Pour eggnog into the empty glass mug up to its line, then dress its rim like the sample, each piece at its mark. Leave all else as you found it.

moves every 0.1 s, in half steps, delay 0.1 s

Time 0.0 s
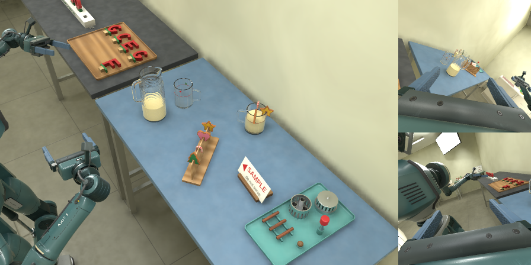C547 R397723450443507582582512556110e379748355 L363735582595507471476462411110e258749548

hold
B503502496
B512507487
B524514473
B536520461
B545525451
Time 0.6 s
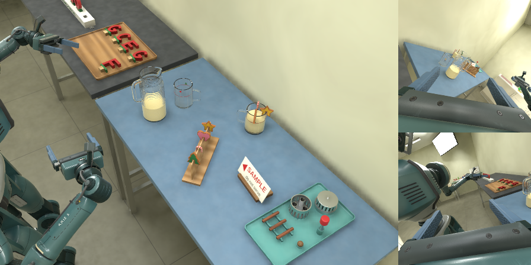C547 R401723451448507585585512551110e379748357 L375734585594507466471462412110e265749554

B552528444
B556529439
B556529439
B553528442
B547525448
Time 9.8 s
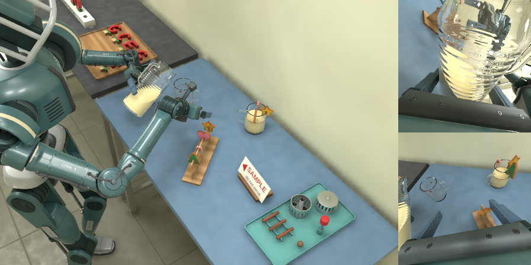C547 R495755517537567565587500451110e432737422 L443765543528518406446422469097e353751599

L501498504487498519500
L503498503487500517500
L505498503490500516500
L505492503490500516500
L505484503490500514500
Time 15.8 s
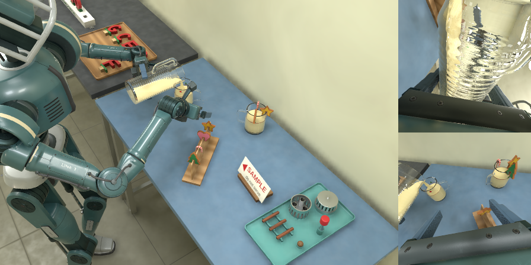C547 R495755517537567565587500451110e432737422 L447754546523502403495400497096e360747604

hold
hold
hold
hold
L498498500500500498500
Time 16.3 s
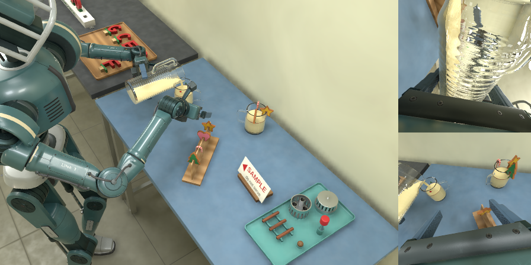C547 R495755517537567565587500451110e432737422 L447754546523502403495400497096e360747604

L498506500504500493500
L496516499507500487500
L495528497511500480500
L491534496514500477500
L489536493515500473500
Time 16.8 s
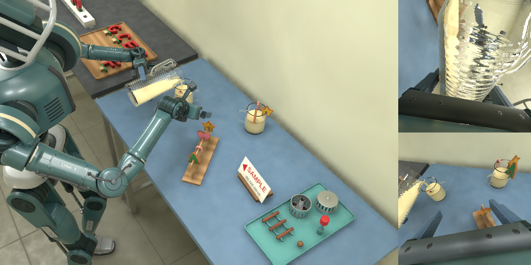C547 R495755517537567565587500451110e432737422 L446758546523504403486401492096e359748603

L489534493517500473500
L489522493517500473500
L491508496515500473500
L493500496512500478500
L495498497508500485500
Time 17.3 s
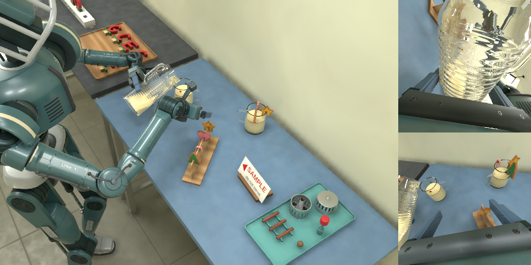C547 R495755517537567565587500451110e432737422 L444765544525513404462410478096e355751600

hold
L498496500
hold
hold
hold
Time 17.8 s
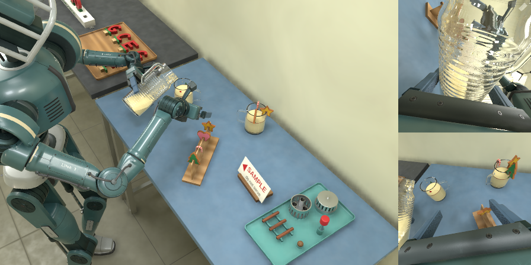C547 R495755517537567565587500451110e432737422 L443766544526514405457413475096e354751599

hold
hold
hold
hold
hold
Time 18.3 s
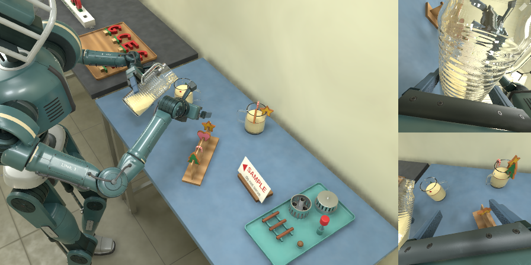C547 R495755517537567565587500451110e432737422 L443765544526514405457413475096e354751599

hold
hold
hold
hold
hold
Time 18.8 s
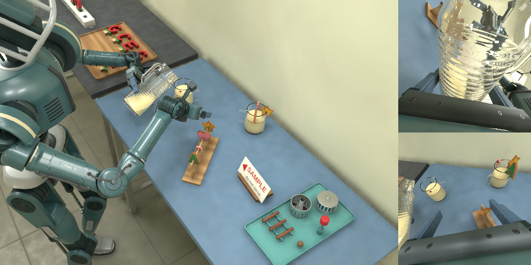C547 R495755517537567565587500451110e432737422 L443765544526514405457413475096e354751599

hold
hold
L498496500504500491500
L498494500510500484500
L498494500514500477500
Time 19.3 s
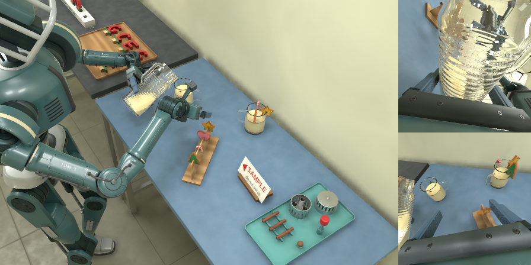C547 R495755517537567565587500451110e432737422 L443765544526514405456414475096e354751599

L499492498515500473500
L500492500518500469500
L500492500518502469500
L500494500517502471500
L500496500516500471500
